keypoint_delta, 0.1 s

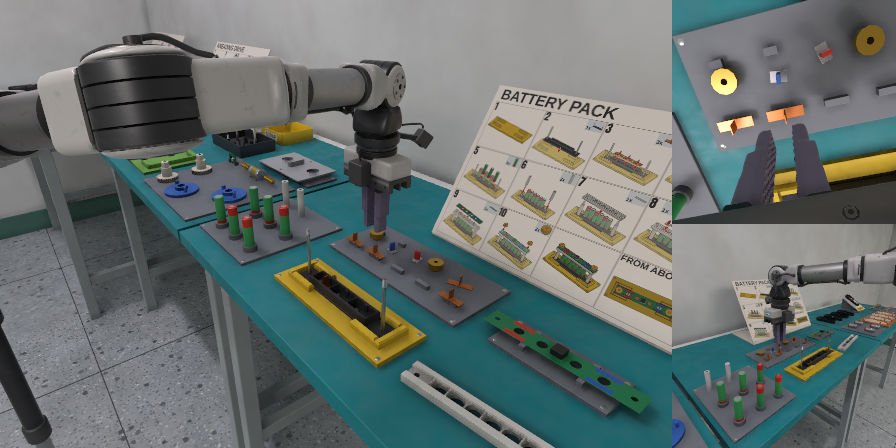R 61 338 681, 0 100 1, 60 0 -80, 16. Base. Camera 409, -1 45 89, 100 1 0

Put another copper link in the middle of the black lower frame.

R501508499
